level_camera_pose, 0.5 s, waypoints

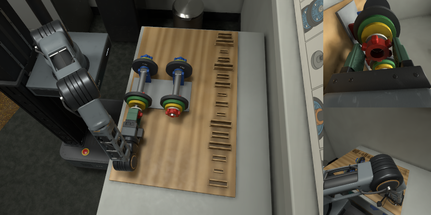R -175 911 439, 14 0 99, 0 -100 0, 58. Base. Camera 1006, -7 89 46, 100 7 0
R456728360514500599500400500058 B500500500

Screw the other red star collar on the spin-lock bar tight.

R456728360514500599535407495047
